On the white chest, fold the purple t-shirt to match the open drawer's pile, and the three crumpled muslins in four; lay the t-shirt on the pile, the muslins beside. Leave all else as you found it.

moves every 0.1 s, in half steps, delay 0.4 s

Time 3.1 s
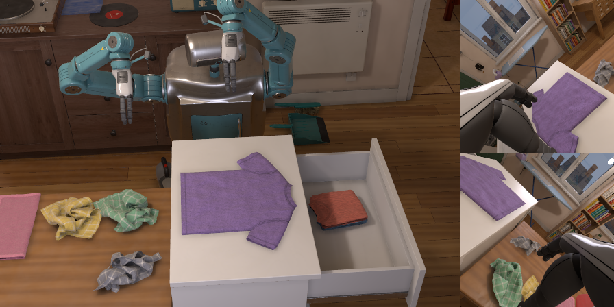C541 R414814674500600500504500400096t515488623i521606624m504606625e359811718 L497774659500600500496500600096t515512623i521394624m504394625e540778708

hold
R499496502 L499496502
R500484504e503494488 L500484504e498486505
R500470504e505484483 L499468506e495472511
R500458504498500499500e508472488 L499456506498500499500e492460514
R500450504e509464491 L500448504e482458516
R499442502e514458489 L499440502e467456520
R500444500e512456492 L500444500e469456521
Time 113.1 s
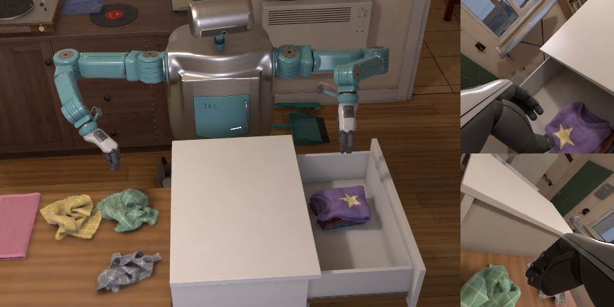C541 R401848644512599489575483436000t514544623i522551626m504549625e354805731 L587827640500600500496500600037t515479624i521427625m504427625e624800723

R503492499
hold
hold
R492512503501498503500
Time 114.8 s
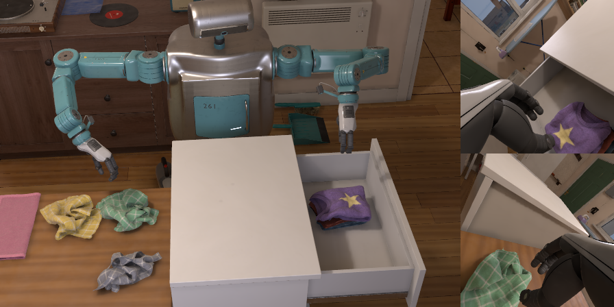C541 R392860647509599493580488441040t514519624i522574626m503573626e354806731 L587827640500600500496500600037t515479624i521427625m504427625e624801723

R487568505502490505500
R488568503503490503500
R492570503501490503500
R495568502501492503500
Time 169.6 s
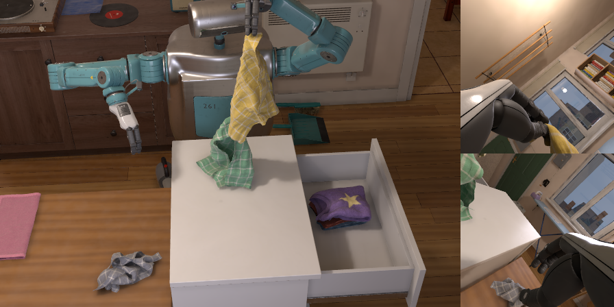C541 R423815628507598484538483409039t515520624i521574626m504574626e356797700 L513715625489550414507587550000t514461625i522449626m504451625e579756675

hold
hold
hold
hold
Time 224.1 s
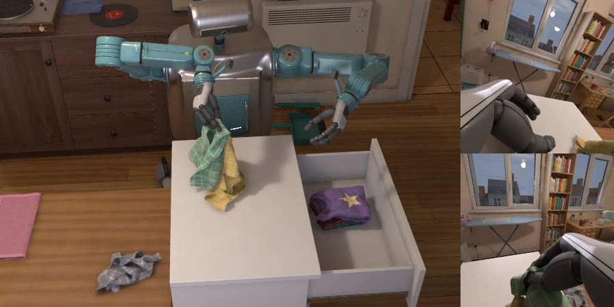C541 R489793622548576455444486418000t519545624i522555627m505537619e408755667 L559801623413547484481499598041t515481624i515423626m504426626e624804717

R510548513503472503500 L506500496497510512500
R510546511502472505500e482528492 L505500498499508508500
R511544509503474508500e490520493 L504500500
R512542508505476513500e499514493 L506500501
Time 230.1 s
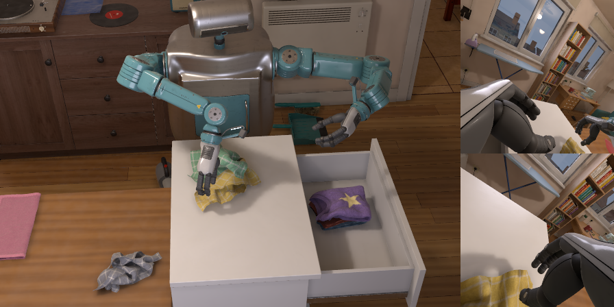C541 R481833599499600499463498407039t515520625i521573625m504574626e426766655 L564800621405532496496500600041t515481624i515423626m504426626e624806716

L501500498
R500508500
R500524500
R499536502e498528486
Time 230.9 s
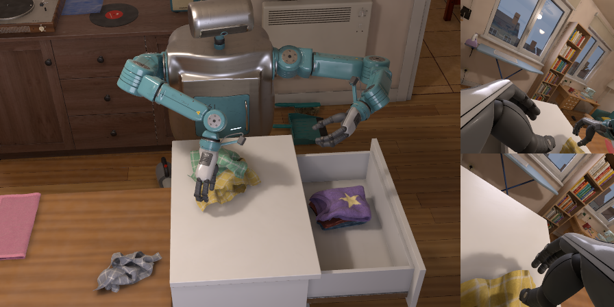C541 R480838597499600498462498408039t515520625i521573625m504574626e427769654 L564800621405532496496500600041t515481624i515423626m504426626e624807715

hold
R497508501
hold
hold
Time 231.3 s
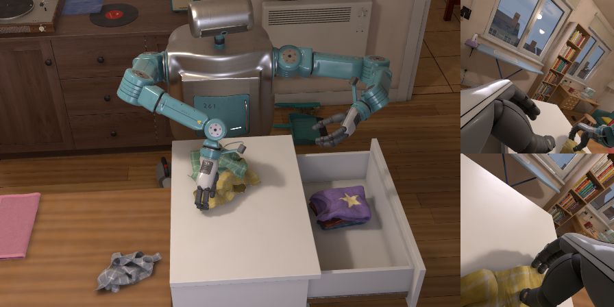C541 R480845598499600498462498408039t515520625i521573625m504574626e426776651 L564800621405532496496500600041t515481624i515423626m504426626e624806715

R499508502t500503500i500497500m500496500
R500508504t500505500i500496500m500495500
R502508505i500496500m500494500
R502506505t500504500i500496500m500494500
R502506505t500504500i500496500m500494500
R501506507t500504500i500496500m500494500
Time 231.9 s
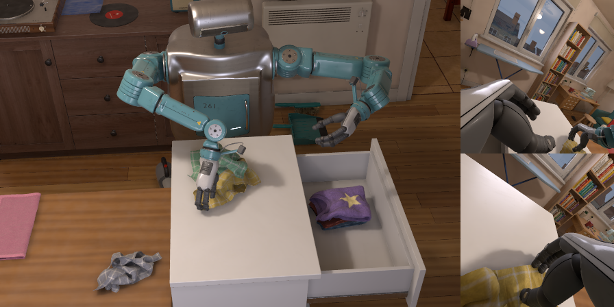C541 R480846598500600498462498408037t515521624i521573625m504573626e426776651 L564800621405532496496500600041t515481624i515423626m504426626e624806715

R501506507t500504500i500496500m500494500
R502506505t500504500i500496500m500494500
R502506505t500503500i500496500m500494500
R501506507t500503500i500496500m500494500
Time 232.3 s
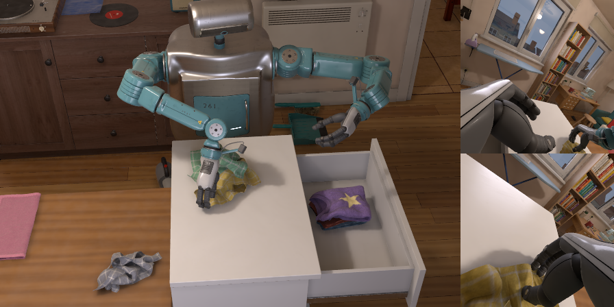C541 R481846599500600498462498408026t515525624i521568625m504565626e426776651 L564800621405532496496500600041t515481624i515423626m504426626e624806715

R501506507t500503500i500496500m500495500
R502506505t500503500i500495500m500495500
R502506505t500503500i500495500m500495500
Rt500503500i500495500m500495500
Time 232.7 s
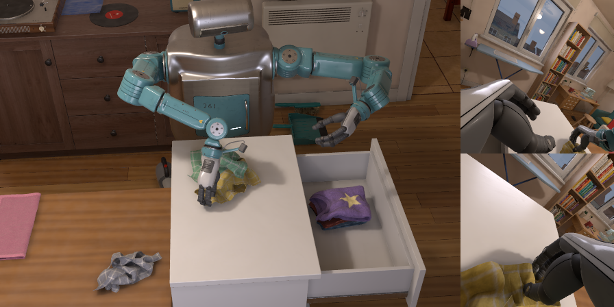C541 R481846600500600498462498408015t515530624i521563625m504558626e426776651 L564800621405532496496500600041t515481624i515423626m504426626e624806715

Rt500503501i500495500m500495500
Rt500503501i500495500
Rt500504500i500494499
Rt500506500i500494499
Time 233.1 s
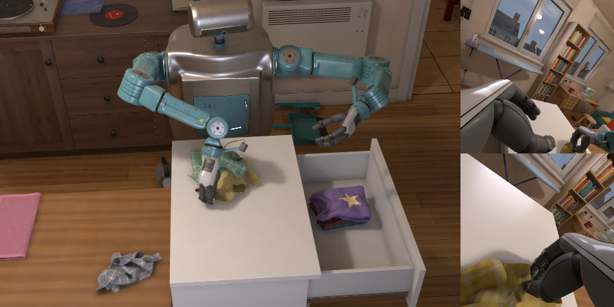C541 R481846601499600498462498408005t515534624i521558625m504551625e426776651 L564800621405532496496500600041t515481624i515423626m504426626e624806715

Rt500507500i500494499
Rt500508500
Rt500507499i500498499
R498506499t501508497i500496499m500498499
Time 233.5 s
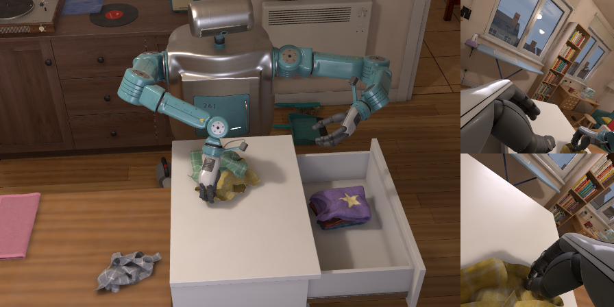C541 R482846601500600497462497408000t515537625i521553626m504547626e426775651 L564800622405532496496500600041t515481624i515423626m504426626e624806715

R498498499t501513495i499492497m500497498
R498484499t501514496m501496498
R500462500
R500448500t502513496e501472512
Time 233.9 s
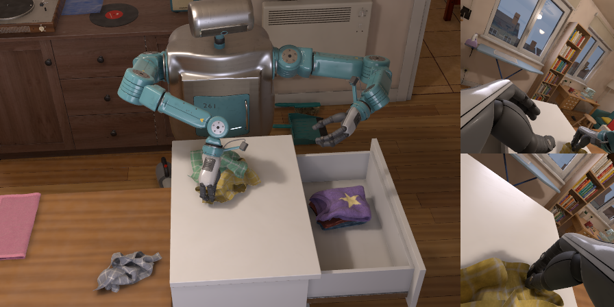C541 R482846602500600498462498408000t515540626i521549625m504547626e426775651 L564800622405532496496500600041t515481624i515423626m504426626e624806715

R498444499e500466515
R500448500e500476511
R500456500e496482509
R500468500t501502499i500501500m499504500
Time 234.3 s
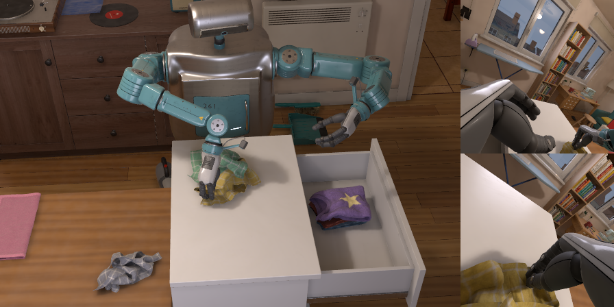C541 R482843602499600498462498408000t514542626i521549625m504547625e426774651 L564800621405532496496500600041t515481624i515423626m504426626e624807715

R500482500
Rt501502499i500501500
Rm500501500
hold
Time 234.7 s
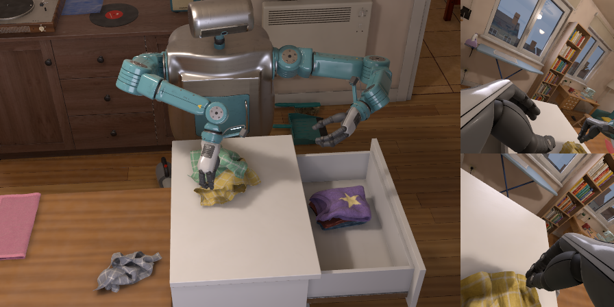C541 R481832602499600498462498408000t514542625i521549625m505547626e425768654 L564800621405532496496500600041t515481624i515423626m504426626e624807715

hold
Rt501504499
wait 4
Rt501503499
hold
hold
hold
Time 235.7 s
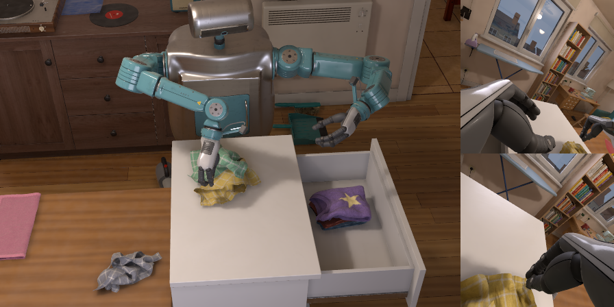C541 R481830602499600498462498408000t513540625i521548625m504551625e425767655 L564800621405532496496500600041t515481624i515423626m504426626e624807715

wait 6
Ri501503501
hold
Rt501503499
Rt501503499i500501500
Rt501503499
hold
hold
hold
hold
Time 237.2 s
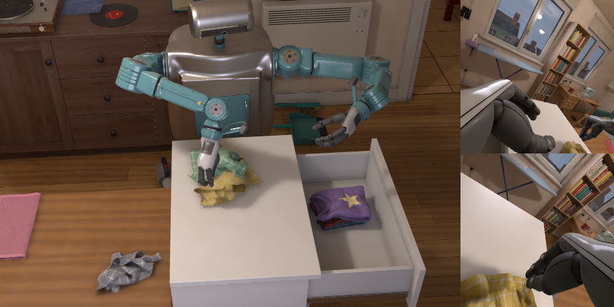C541 R481830602499600498462498408000t514540625i522549625m504551625e425767655 L564800621405532496496500600041t515481624i515423626m504426626e624807715

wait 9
R500500500500502500500
R496500498498506499500t501500499i501507502m500502500
R492500499496512498500t501492500i501513502m500510501
R487502501495518496500t501484500i501522502m500516500
R485502500494524493500t500483499i500519500m500513499
R485502500492528492500t500489500m500511500
R485504500492528492500t500495500i499505498m500506500
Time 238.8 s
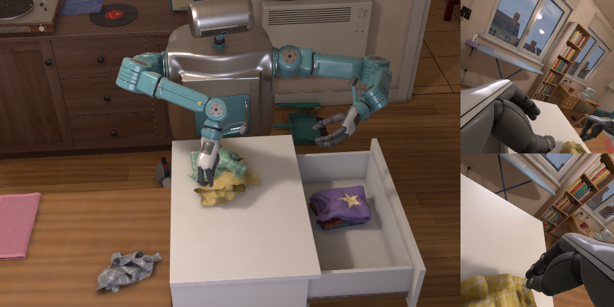C541 R481830601500600497459497409000t514540624i522551626m504552625e425767655 L564800621405532496496500600041t515481624i515423626m504426626e624807715

R487506501494528493500
R487506501494528493500
R488508501492528492500e506498501
R490508502492526492500t501501500
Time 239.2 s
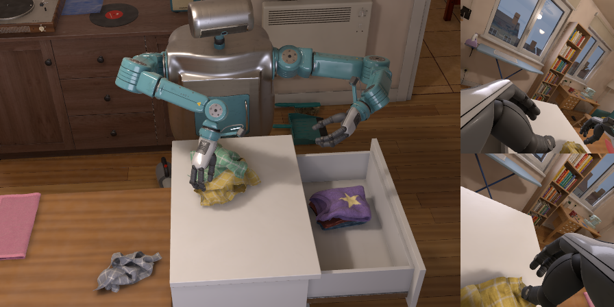C541 R478830601504600492444495418031t514523624i522570626m504568625e425767655 L564800621405532496496500600041t515481624i515423626m504426626e624807715

R493508501492526492500
R494512499494528493500
R494514499494528493500
R497514501494526493500
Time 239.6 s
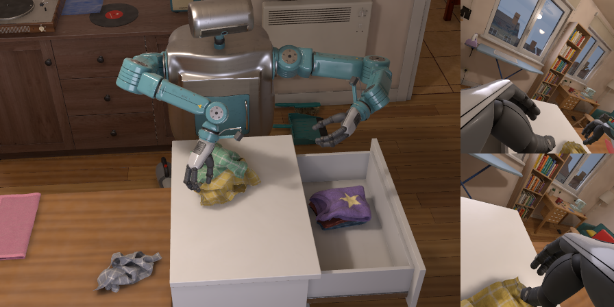C541 R476831601507599487430495429033t514522625i521571626m504570625e425768654 L564800621405532496496500600041t515481624i515423626m504426626e624807715

R497516501494522495500
R498520499495518496500
R501536498496510498500
R501550498e510520491
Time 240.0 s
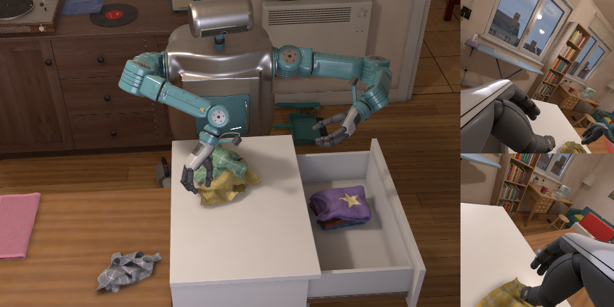C541 R474834601509598480416497447032t515523624i521571626m504570625e427769653 L564800621405532496496500600041t515481624i515423626m504426626e624806715

R501550498500500500500
R499538497
R499522497e499518493
R500508500e495512496
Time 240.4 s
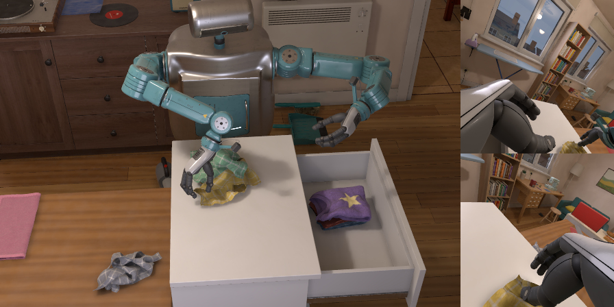C541 R474840601509597476410497456032t515523624i521571626m504570625e429772652 L564800621405532496496500600041t515481624i515423626m504426626e624806715

Rm500501501
Rm500501501
hold
Rt500505500i500494500m500496501
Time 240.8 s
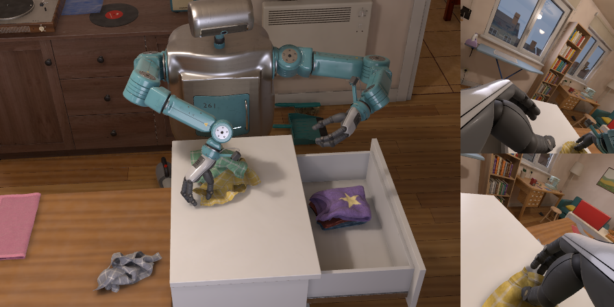C541 R474846600509597476410497456032t515523624i521571626m504569625e430776650 L564800621405532496496500600041t515481624i515423626m504426626e624806716

hold
Rt500505500i500494500
Rt500505500i500494500m500495500
Rt500505500i500494500m500495500
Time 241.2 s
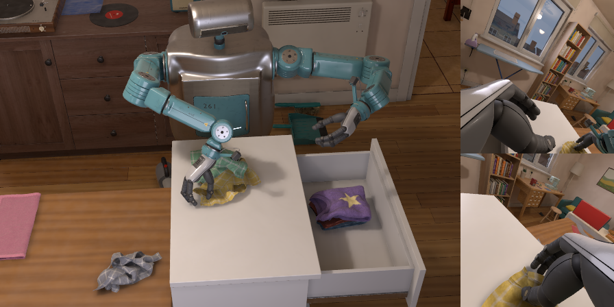C541 R474846600509597475410497456032t515523624i521571626m504570625e430777650 L564800621405532496496500600041t515481624i515423626m504426626e624807715

Rt500504500i500494500m500495500
Rt500505500i500494500m500495500
Rt500505500i500494500m500495500
Rt500505500i500494500m500495500
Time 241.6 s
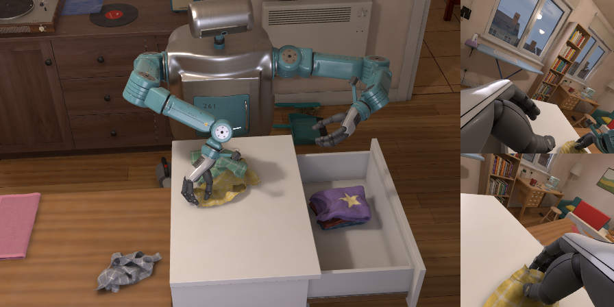C541 R474846600508597475410497456020t515530625i521563626m504566625e430777650 L564800621405532496496500600041t515481624i515423626m504426626e624807715

Rt500505499i500493499m500496500
Rt500505500i500493499m500496501
Rt500504500i500494499m500496501
Rt500504500m500496500
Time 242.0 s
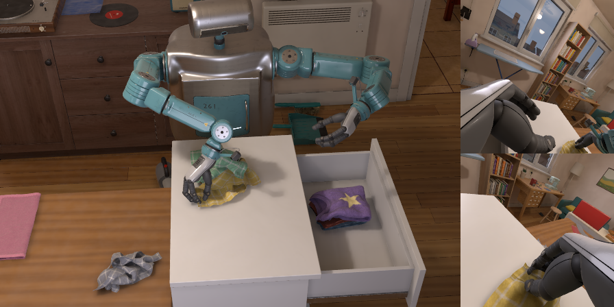C541 R474846600509597475410497456008t515535625i521555626m504561625e430777650 L564800621405532496496500600041t515481624i515423626m504426626e624807715

Rt500506500m500495500
Rt500507499m500495500
Rt500508499
Rm500496500
